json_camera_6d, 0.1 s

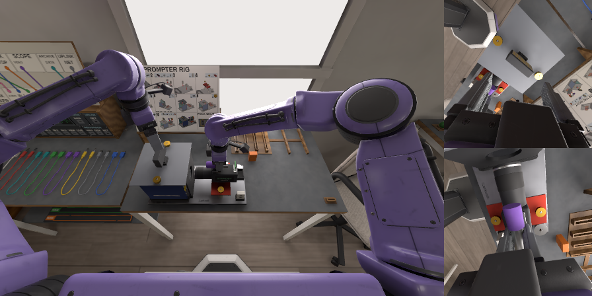R -9 68 653, 0 62 78, 1 -78 62, 21. L -221 -37 521, 0 62 78, -51 -67 54, 91. Base. Head 0 52. Camera 1529, 0 -62 -78
{"right": {"position": [-0.009, 0.068, 0.653], "rotation": [-1.000, -0.008, 0.006, 0.010, -0.785, 0.620], "gripper": 0.021}, "left": {"position": [-0.221, -0.037, 0.521], "rotation": [-0.863, 0.395, -0.315, -0.506, -0.674, 0.538], "gripper": 0.091}, "base": [0.000, 0.000, 0.000], "head": [0.000, 0.899]}

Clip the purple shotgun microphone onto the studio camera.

{"right": {"position": [-0.009, 0.069, 0.654], "rotation": [-1.000, -0.007, 0.006, 0.010, -0.780, 0.626], "gripper": 0.035}, "left": {"position": [-0.221, -0.037, 0.521], "rotation": [-0.863, 0.396, -0.315, -0.506, -0.674, 0.538], "gripper": 0.091}, "base": [0.000, 0.000, 0.000], "head": [0.000, 0.899]}
